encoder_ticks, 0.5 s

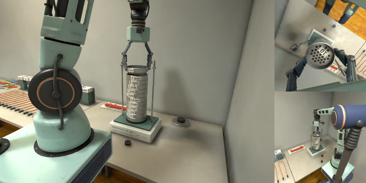R joints 49 12 47 100 -9 72 -38, 457 -55 352, 0 1 -100, -62 78 1, 108. Torso joints 344. Base. Camera -240 -299 465, 90 31 -31, 33 -94 2
2603,2185,2588,3182,1948,2872,1617,108,344,0,0,2048

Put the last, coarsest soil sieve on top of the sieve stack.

2603,2185,2587,3188,1948,2863,1616,95,344,0,0,2048
